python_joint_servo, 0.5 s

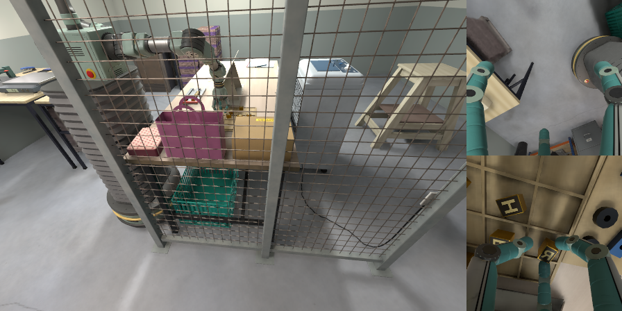R joints 66 105 -104 103 -109 62 83, 198 -616 32, -1 0 -100, 20 98 0, 36, tips 0 -26 146, 23 13 147, -22 13 147. L joints 91 -15 75 97 -45 -132 56, 468 413 269, 0 0 -100, 0 -100 0, 142, tips 0 82 147, 71 -41 147, -71 -41 147. Torso joints 356. Base. Camera -905 -906 579, 76 16 -63, 17 -98 -5
right.servo_j([1.153, 1.830, -1.814, 1.796, -1.903, 1.074, 1.450])
right.gripper.move(0.036)
right.move_thumb(0.000, -0.026, 0.146)
right.move_index(0.023, 0.013, 0.147)
right.move_middle(-0.022, 0.013, 0.147)
left.servo_j([1.590, -0.254, 1.316, 1.689, -0.777, -2.306, 0.969])
left.gripper.move(0.142)
left.move_thumb(0.000, 0.082, 0.147)
left.move_index(0.071, -0.041, 0.147)
left.move_middle(-0.071, -0.041, 0.147)
torso.move(0.356)
base.move(0.000, 0.000, 0.000)

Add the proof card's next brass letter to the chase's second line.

right.servo_j([1.152, 1.826, -1.819, 1.794, -1.904, 1.066, 1.456])
right.gripper.move(0.012)
right.move_thumb(0.000, -0.014, 0.146)
right.move_index(0.012, 0.007, 0.147)
right.move_middle(-0.011, 0.007, 0.147)
